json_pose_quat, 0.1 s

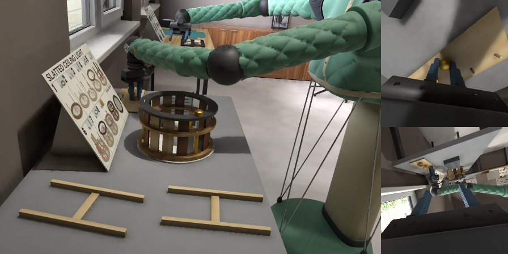R 702 -524 973, 15 89 -42, -99 17 1, 66. L 888 -140 782, 0 0 -100, 82 57 0, 25. Camera 791 1214 1259, -10 -91 -41, -99 8 8
{"right": {"position": [0.702, -0.524, 0.973], "rotation": [0.408, -0.542, 0.647, 0.348], "gripper": 0.066}, "left": {"position": [0.888, -0.140, 0.782], "rotation": [0.002, -0.464, -0.886, -0.002], "gripper": 0.025}}

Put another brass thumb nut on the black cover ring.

{"left": {"position": [0.888, -0.136, 0.812], "rotation": [0.002, -0.448, -0.894, -0.002], "gripper": 0.000}}
